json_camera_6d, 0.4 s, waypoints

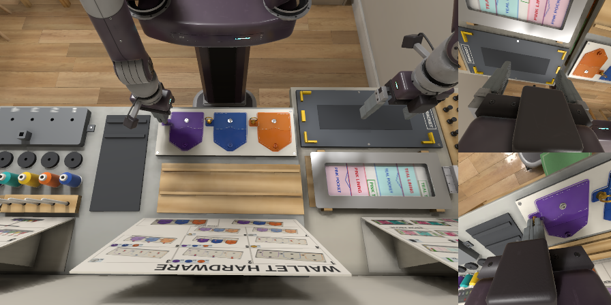R -196 -105 701, 0 32 95, 98 19 -7, 3. L 375 -97 563, 0 32 95, -100 -1 1, 94. Base. Camera 682, 0 -32 -95
{"right": {"position": [-0.196, -0.105, 0.701], "rotation": [0.201, -0.928, 0.313, 0.980, 0.190, -0.065], "gripper": 0.003}, "left": {"position": [0.375, -0.097, 0.563], "rotation": [-0.010, 0.948, -0.318, -1.000, -0.009, 0.006], "gripper": 0.094}, "base": [0.000, 0.000, 0.000]}

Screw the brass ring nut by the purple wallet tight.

{"right": {"position": [-0.196, -0.104, 0.702], "rotation": [0.561, -0.786, 0.259, 0.828, 0.530, -0.186], "gripper": 0.000}, "left": {"position": [0.375, -0.097, 0.563], "rotation": [-0.010, 0.948, -0.319, -1.000, -0.009, 0.006], "gripper": 0.094}, "base": [0.000, 0.000, 0.000]}
